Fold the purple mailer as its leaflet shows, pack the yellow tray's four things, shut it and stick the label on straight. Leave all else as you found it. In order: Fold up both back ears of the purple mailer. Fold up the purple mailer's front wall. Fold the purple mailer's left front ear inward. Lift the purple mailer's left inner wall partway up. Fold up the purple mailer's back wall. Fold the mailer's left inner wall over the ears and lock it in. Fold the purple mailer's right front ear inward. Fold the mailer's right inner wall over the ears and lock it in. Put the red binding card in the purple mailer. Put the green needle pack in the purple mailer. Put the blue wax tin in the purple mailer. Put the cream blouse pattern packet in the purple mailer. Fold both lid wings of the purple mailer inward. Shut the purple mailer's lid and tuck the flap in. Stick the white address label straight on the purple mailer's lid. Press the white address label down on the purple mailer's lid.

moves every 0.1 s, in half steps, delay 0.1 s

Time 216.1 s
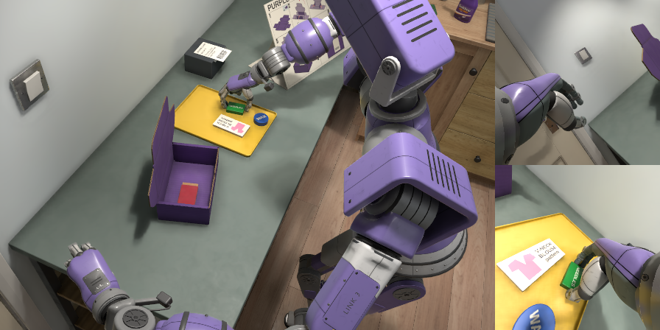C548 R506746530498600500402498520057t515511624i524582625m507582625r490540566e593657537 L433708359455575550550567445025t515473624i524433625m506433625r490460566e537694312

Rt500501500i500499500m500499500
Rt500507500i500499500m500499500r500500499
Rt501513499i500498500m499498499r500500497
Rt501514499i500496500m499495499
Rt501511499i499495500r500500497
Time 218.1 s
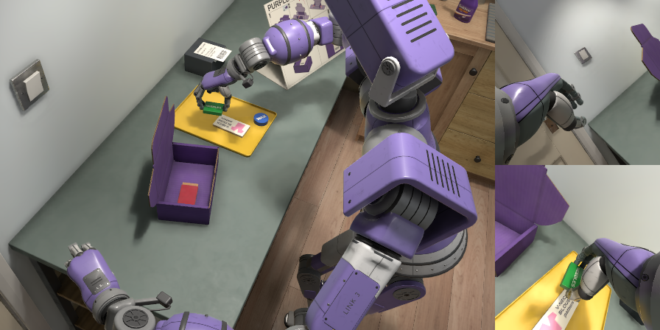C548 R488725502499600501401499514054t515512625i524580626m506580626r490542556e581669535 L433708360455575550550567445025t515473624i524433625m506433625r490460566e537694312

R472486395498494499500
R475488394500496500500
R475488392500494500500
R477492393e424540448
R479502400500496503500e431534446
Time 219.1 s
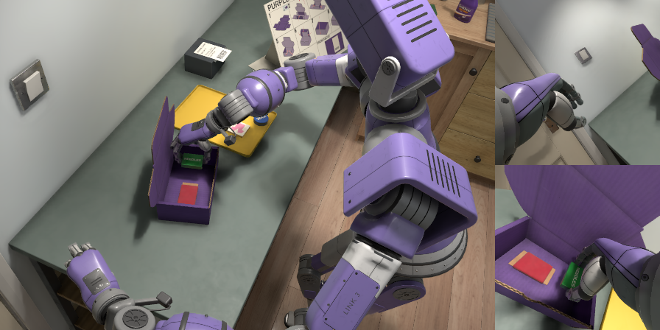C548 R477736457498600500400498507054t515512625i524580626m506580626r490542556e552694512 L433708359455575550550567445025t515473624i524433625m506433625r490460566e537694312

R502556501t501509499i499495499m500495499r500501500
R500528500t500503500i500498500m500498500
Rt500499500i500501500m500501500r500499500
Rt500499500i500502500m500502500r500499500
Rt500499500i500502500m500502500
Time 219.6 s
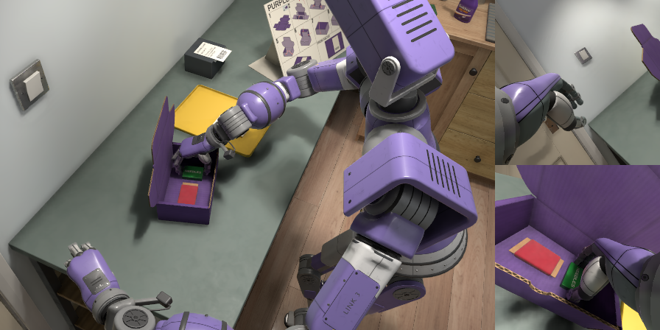C548 R477746457497600500400497507057t515510625i524582626m506582626r490542556e555699510 L433708359455575550550567445025t515473624i524433625m506433625r490460566e537694312

Rt500498500i500503500m500502500
Rt500497500m500503500
Rt500499500i500502500r500499502
Rr500499505
Rr500498506
Rr500499506
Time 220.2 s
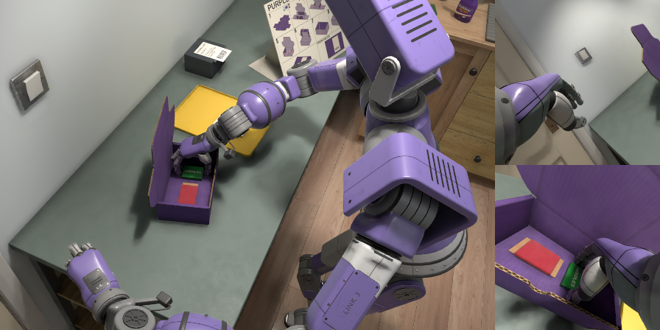C548 R477746457497600500400497507062t515508625i524585626m507585626r490541560e555699510 L433708360455575550550567445025t515473624i524433625m506433625r490460566e537694312

Rr500500505
hold
R500492500
R500454500r500500501e488480511
R500412503
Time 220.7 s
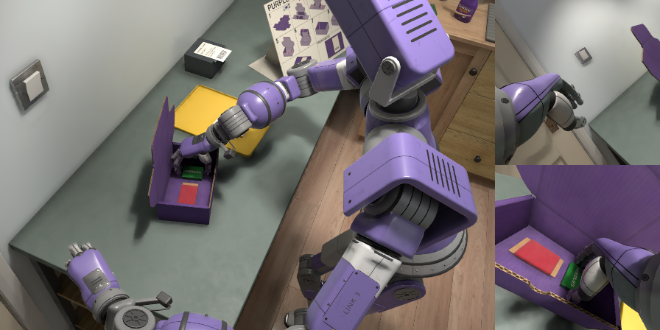C548 R477745457498600500400498507062t515508625i524585626m507585626r490540566e554697511 L433708360455575550550567445025t515473624i524433625m506433625r490460566e537694312

R501392508500498500500
R506402521501496498500
R513430554500492497500
R520466586499486494500t500499500i500501500
R529492601501480496500
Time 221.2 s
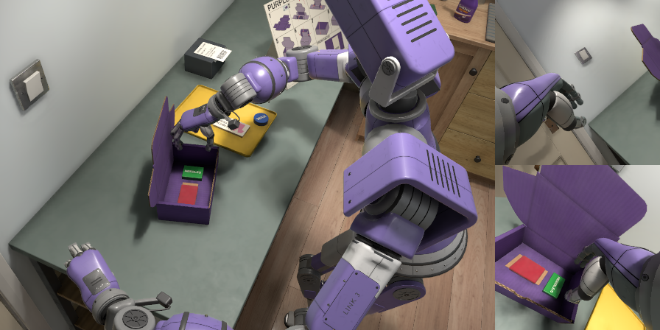C548 R479722465498600500400498503062t515508625i524585626m507585626r490540566e557686521 L433708359455574550550567445025t515473624i524433625m506433625r490460566e537694312

R536506604500478497500e586436565
R540512603498478499500e591432556
R543514602498476499500e587426545
R544516601500474500500
R547518598500476500500
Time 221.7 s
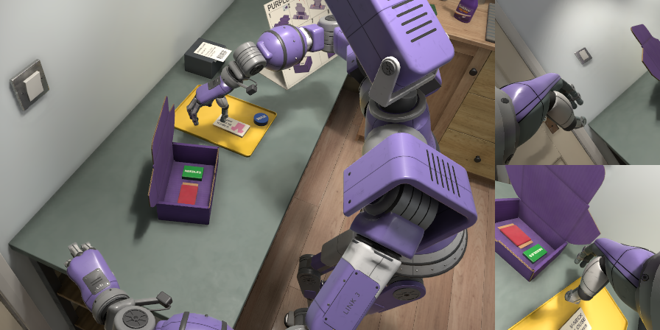C548 R488723490500600500401500484063t515508625i524586626m507585626r490540566e576671533 L433708359455574550550567445025t515473624i524433625m506433625r490460566e537694312

R552516594500476500500
R559514589500476500500
R571516581500474500500
R582516564500474500500
R593514538500476500500
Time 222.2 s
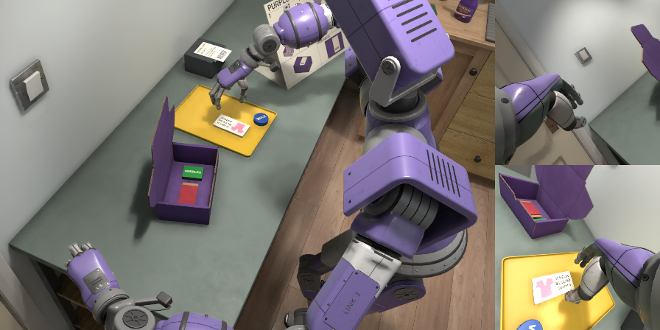C548 R505728516500600500409500460063t515508625i524586626m506585626r490540566e595649537 L433708360455574550550567445025t515473624i524433625m506433625r490460566e537694312

R601516513500480500500
R592534498498484499500
R575550494498486499500
R542538496
hold
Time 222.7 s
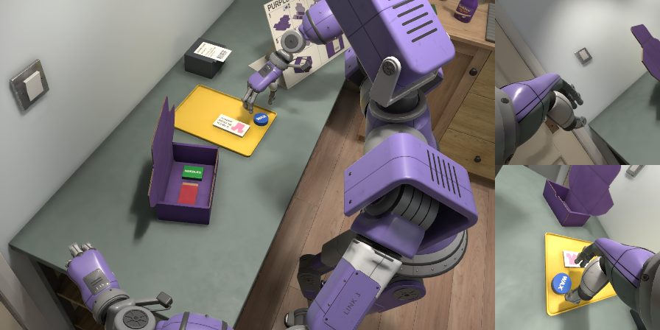C548 R527735519500600500415500447063t515508625i524586626m506585626r490540566e602640536 L433708359455574550550567445025t515473624i524433625m506433625r490460566e537694312

hold
hold
R497524497499498502500t500502500i500498500m500499500
R495546496497498503500t500503500i500499500m500498499
R495546496497498503500t500501500m500499500
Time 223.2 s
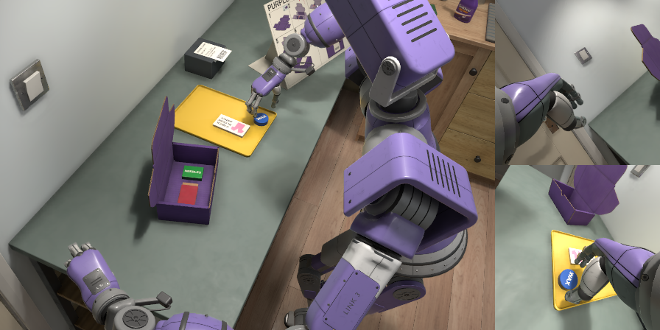C548 R528739519499600499416499445063t515508625i524585626m506585626r490540566e602642536 L433708359455574550550567445025t515473624i524433625m506433625r490460566e537694312

R498532499t500503500i500499500m500498500
R501518498t500501500m499500500
R500506500m500500499
Rt500499500m500501500
Rt500502500i500498500m500497500
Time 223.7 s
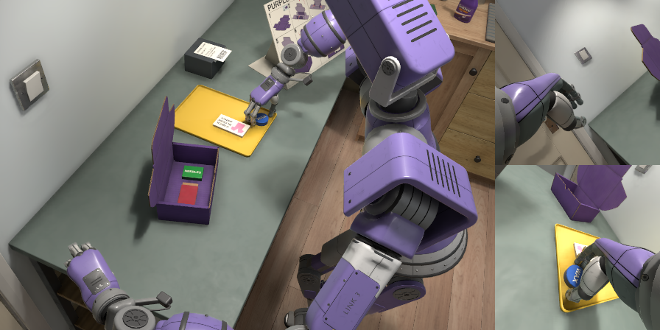C548 R528746518498600498417497445058t515511625i524584626m506583625r490540566e599647537 L433708359455575550550567445025t515473624i524433625m506433625r490460566e537694312

Rt500504500i500492500m500494501
Ri500495500m500495500
Rt500504500i500495500m500495500
Rt500504500i500496500m500495500
Rt500504500
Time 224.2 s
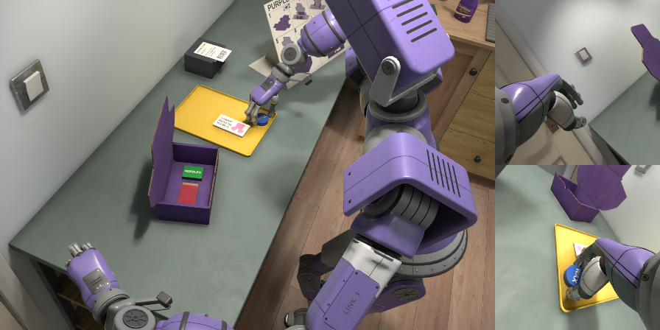C548 R528746518498600498417497445048t515515625i524577626m506577625r490540566e599647537 L433708359455575550550567445025t515473624i524433625m506433625r490460566e537694312

Rt500504500
Rt500504499i500498499m500499499
Rt501508499i500496499m500497499r500500497
Rt501511498i499494499m500495498
Rr500500497
Rt500512498i499493499m500494498r500500497
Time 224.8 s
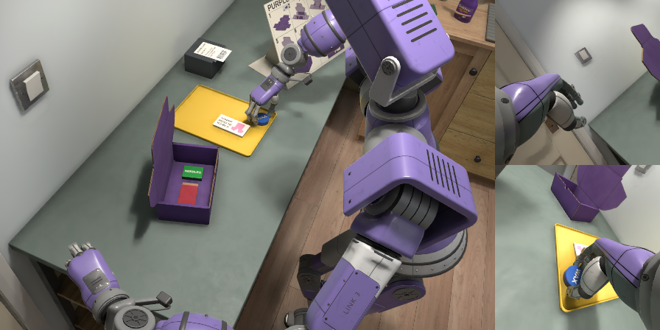C548 R528746518498600498417497445043t515517624i524575625m506575625r490540564e600647537 L433708360455575550550567445025t515473624i524433625m506433625r490460566e537694312

Rm500494499r500500497
Rr500500497
Rr500500497
R500496500
R500472500r500501497
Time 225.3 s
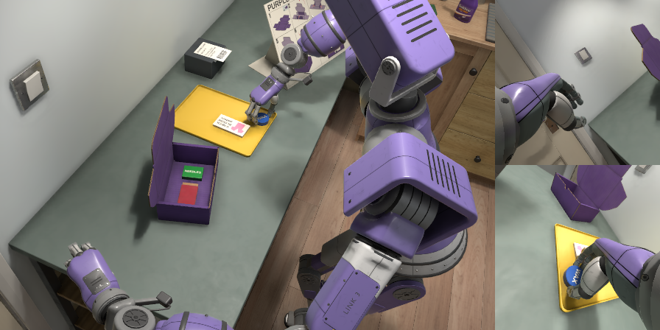C548 R528746518498600498417497445042t515517624i524574625m506574625r490540559e600647537 L433708360455575550550567445025t515473624i524433625m506433625r490460566e537694312

R497444497
R482422493500504500500
R462418487500510500500r500501499
R435440475501516498500
R415470462500520497500
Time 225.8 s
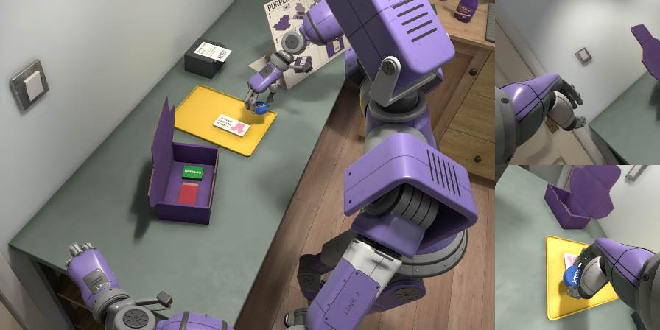C548 R522729516498600499414498449042t515517624i524574625m506574625r490542556e600639536 L433708359455574550550567445025t515473624i524433625m506433625r490460566e537694312

R414484447498524499500
R419486438500528500500
R426486429500528500500
R427484422502528501500e444604493
R429484419502528501500
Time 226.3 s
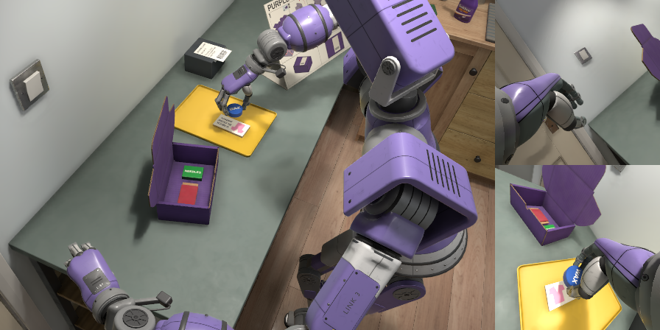C548 R501725500500600499405500469042t515517624i524574625m506574625r490542556e589661537 L433708360455575550550567445025t515473624i524433625m506433625r490460566e537694312

R430484415502528501500
R437486412500528500500
R441488411500526500500
R448490406502524501500
R455494401502524501500
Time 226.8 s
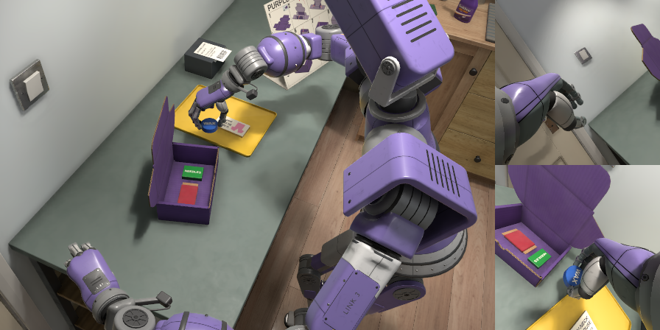C548 R485722480500600499400500491042t515517624i524574625m506574625r490542556e569682528 L433708360455575549550567445025t515473624i524433625m506433625r490460566e537694312

R467514408500520503500
R478538417500514503500e448544437
R489568444500508503500
R496590479
R503586497
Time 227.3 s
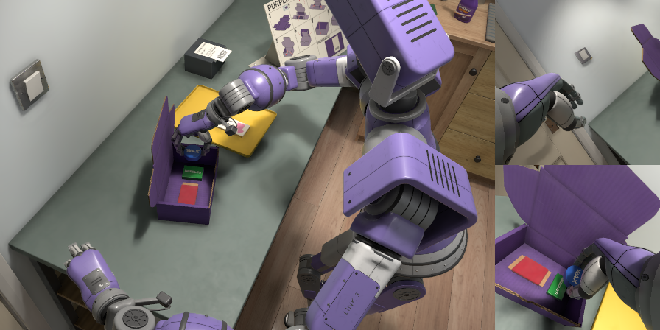C548 R477731457498600500400498508042t515517624i524574625m506574625r490542556e554698510 L433708359455575550550567445025t515473624i524433625m506433625r490460566e537694312

R502560501t501510499i500494499m500495499r500501500
R500532500t500504500i500498500m500498500
Rt500499500i500501500m500501500r500499500
Rt500499500r500499500
R502500501t500499500i500502500m500502500
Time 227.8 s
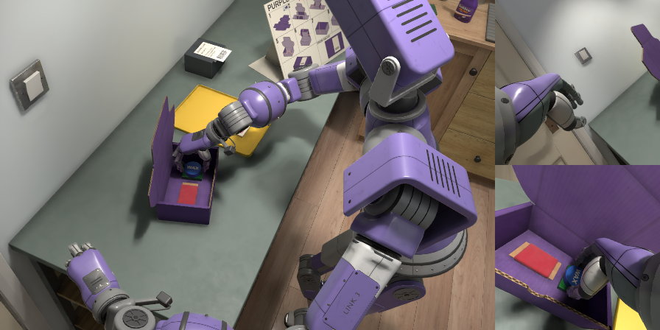C548 R477742457497600500400497507045t515516624i524575625m506575625r490542556e556701509 L433708359455575550550567445025t515473624i524433625m506433625r490460566e537694312

Rt500498500i500502500m500502500
Rt500496500i500505500m500505500
Rt500496500i500506500m500506500r500499505
Rr500499506
Rr500500507
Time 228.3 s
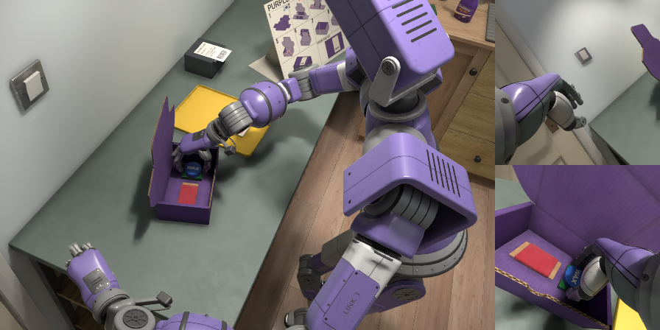C548 R477743457497600500400497507055t515512624i524581625m506581625r490541558e556701509 L433708359455575550550567445025t515473624i524433625m506433625r490460566e537694312

Rr500499505
Rr500499504
hold
hold
R500464500
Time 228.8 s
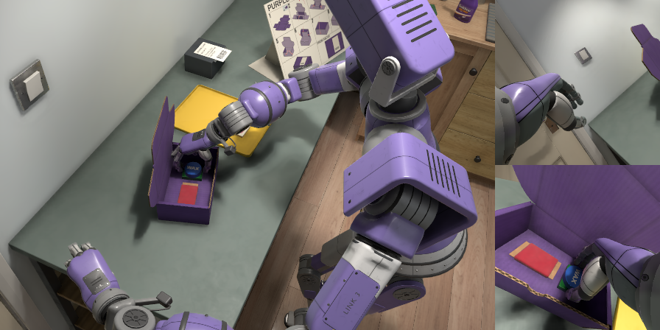C548 R477742457497600500400497507057t515511624i524582625m506582625r490540566e556701509 L433708360455575550550567445025t515473624i524433625m506433625r490460566e537694312

R500428500
R502412504e476466517
R507420514501496498500
R518436535500490497500
R528454557500482497500
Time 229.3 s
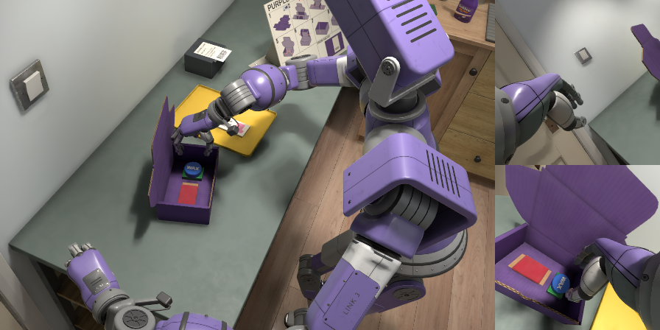C548 R479723461498600500400498504057t515511624i524582625m506582625r490540566e554693515 L433708359455574550550567445025t515473624i524433625m506433625r490460566e537694312

R535476570500478497500
R537490569500478497500
R524498543500486497500
R509498518
hold
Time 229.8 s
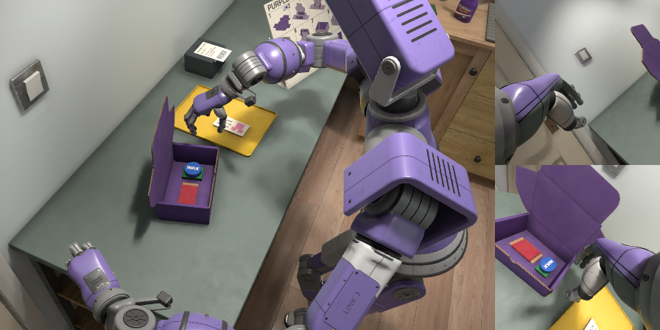C548 R486720474500600500401500489057t515511624i524582625m506582625r490540566e566684526 L433708360455574550550567445025t515473624i524433625m506433625r490460566e537694312

hold
hold
Rt500497500i499504501m500501500r500500501
Rt500490501i499511501m500507501r500498513
Rt500483500i498515501m499516501r498510539
Rt500481499i498518498m498520500r496546553
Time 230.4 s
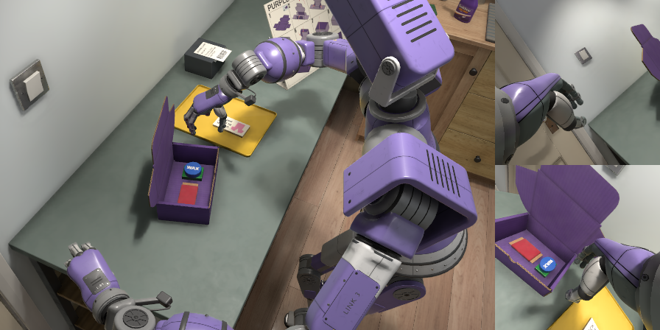C548 R486720474500600500401500490064t515508625i523588626m506584626r490539569e566684526 L433708360455575550550567445025t515473624i524433625m506433625r490460566e537694312

Rt500486498m498516499r496564540
Ri499506498r499554515
Rr501524500
Rr501510498
R500502503500498500500t500507502i500497501m500498500r500499499
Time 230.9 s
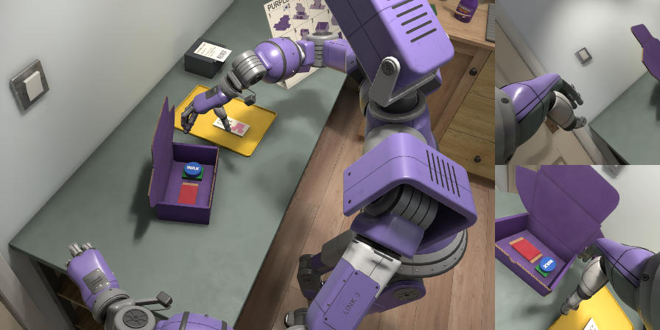C548 R486720474500600500401500490096t515488623i521604625m504606626r487603622e566684526 L433708359455575550550567445025t515473624i524433625m506433625r490460566e537694312

R505506519500486500500t500513502i500492501m500492500r500492500
R510512539500472500500t500516501i500489500m500489500r500488500
R512514551500466500500m500489500r500488500
R514514553498466499500t500508499i500495498m500489500r500495500
R512512551500466500500t500504500m500495500r500495500
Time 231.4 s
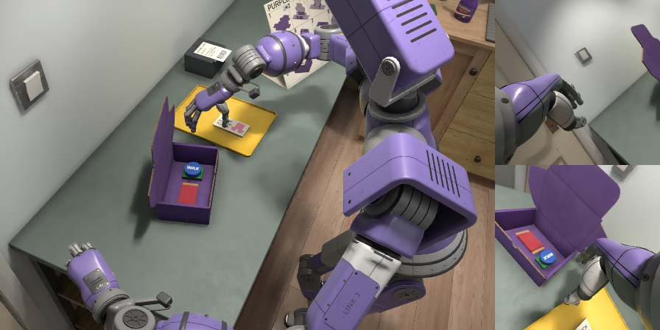C548 R488722482500600500405500470074t515504624i521592626m504594626r487591621e574676531 L433708360455574550550567445025t515473624i524433625m506433625r490460566e537694312

R514514550500466500500i500495500m500495500r500496500
R513514550500464500500t500504500i500498500m500500499
R515514548500464500500t500508500i500496501m500499500
R518512548500464500500t500499500i500499500
R519514546500466500500t500497500i500498500m500497500
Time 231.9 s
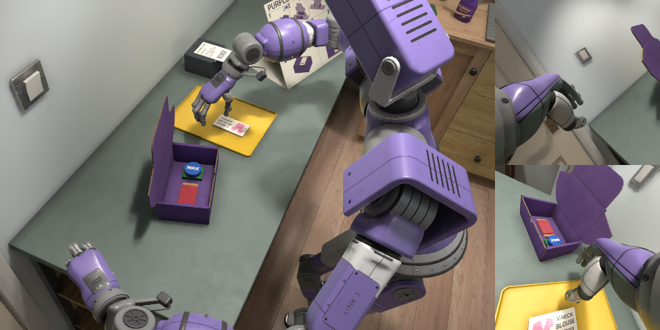C548 R492726495500600500419500441061t515512624i521587626m504589625r487587622e580670534 L433708360455575550550567445025t515473624i524433625m506433625r490460566e537694312

R521514543500466500500
R527514543501464498500i500499500
R534514538500464500500
R542518531500464500500
R544536525500468500500
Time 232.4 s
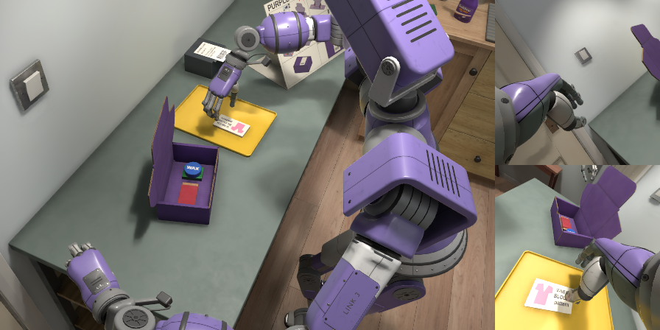C548 R499729506500600499442499418063t515508624i521586625m504586625r487587622e583669535 L433708360455575550550567445025t515473624i524433625m506433625r490460566e537694312

R540552520500474500500
R524540512
R507514504503496500500
hold
hold
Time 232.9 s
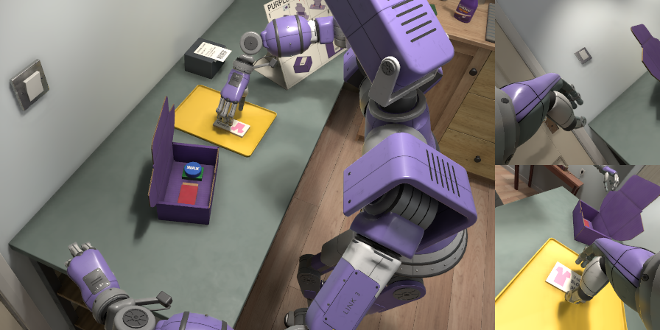C548 R506737510500600500455500411063t515508624i521586625m504586625r487587622e584670535 L433708360455575550550567445025t515473624i524433625m506433625r490460566e537694312

R495524496497500500500t500499500i500501500m500501500r500501500
R494548495493498502500
R495552496
R498536499t500499500e492514494
R501520498
